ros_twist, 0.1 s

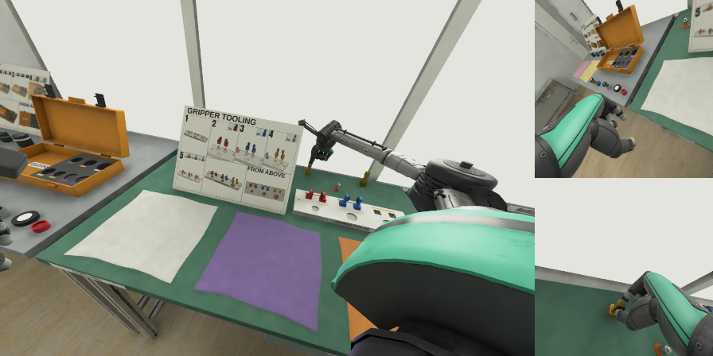R 513 -676 889, 19 5 -98, 30 -95 1, 1, tips 14 33 124, 17 55 126, 6 44 65, -10 41 58, -21 41 53. L 501 131 986, -1 0 -100, -100 -8 1, 22, tips 15 -21 125, 15 -72 126, 7 -43 74, -10 -40 66, -21 -39 60. Base. Head -40 29. Camera 143 -59 1274, 58 -57 -58, -64 -76 11

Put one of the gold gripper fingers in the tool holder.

right_twist: {linear: {x: -0.047, y: -0.032, z: 0.100}, angular: {x: 0.07, y: -0.04, z: 0.09}}
right_gripper: {position: 0.000}
right_thumb: {thumb_x: 0.000, thumb_y: 0.000, thumb_z: 0.000}
right_index: {index_x: 0.000, index_y: 0.000, index_z: 0.000}
right_middle: {middle_x: 0.000, middle_y: 0.000, middle_z: 0.000}
right_ring: {ring_x: 0.000, ring_y: 0.000, ring_z: 0.000}
right_little: {little_x: 0.000, little_y: 0.000, little_z: 0.000}
left_twist: {linear: {x: 0.000, y: 0.000, z: 0.000}, angular: {x: 0.00, y: 0.00, z: 0.00}}
left_gripper: {position: 0.022}
left_thumb: {thumb_x: 0.000, thumb_y: 0.000, thumb_z: 0.000}
left_index: {index_x: 0.000, index_y: 0.000, index_z: 0.000}
left_middle: {middle_x: 0.000, middle_y: 0.000, middle_z: 0.000}
left_ring: {ring_x: 0.000, ring_y: 0.000, ring_z: 0.000}
left_little: {little_x: 0.000, little_y: 0.000, little_z: 0.000}
cmd_vel: {linear: {x: 0.000, y: 0.000}, angular: {z: 0.00}}
head: {pan: 0.00, tilt: 0.00}
